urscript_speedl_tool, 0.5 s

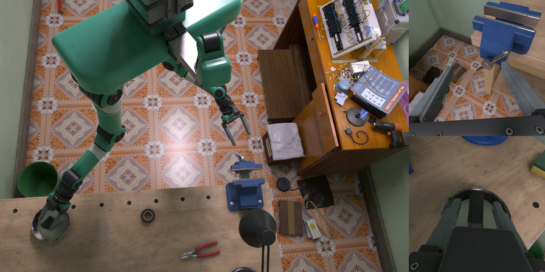R -481 1419 133, -49 62 -61, -77 0 63, 51. L 322 1376 513, 49 57 -65, -80 0 -60, 80. Base. Camera 2393, 10 93 35, 99 -11 0

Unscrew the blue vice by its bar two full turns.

speedl(in_tool([0.008, 0.000, -0.022, 0.00, 0.00, 0.00]), a=5) # right
rq_move(56) # right
speedl(in_tool([0.000, 0.000, 0.000, 0.00, 0.00, 0.00]), a=5) # left
rq_move(1) # left
set_base([0.000, 0.000, 0.000])
